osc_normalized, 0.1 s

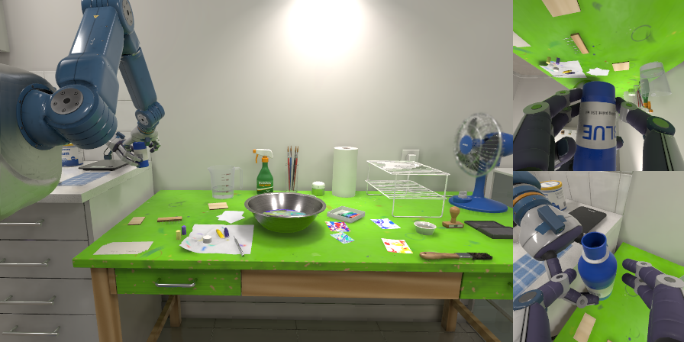R 665 -96 266, 68 46 -58, 58 -82 3, 65, tips 0 -40 145, 12 42 147, -12 42 146. L 672 -92 220, -7 -81 -58, 100 -9 1, 39, tips 0 28 145, 12 -28 146, -12 -27 146. Camera -501 -579 419, 98 3 -20, 3 -100 0

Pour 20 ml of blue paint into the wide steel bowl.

[0.000, 0.000, 0.000, 0.000, 0.000, 0.000, 0.32, 0.000, 0.000, 0.000, 0.000, 0.000, 0.000, 0.000, 0.000, 0.000, 0.000, 0.000, 0.000, 0.000, 0.000, 0.000, 0.62, 0.000, 0.000, 0.000, 0.000, 0.000, 0.000, 0.000, 0.000, 0.000]
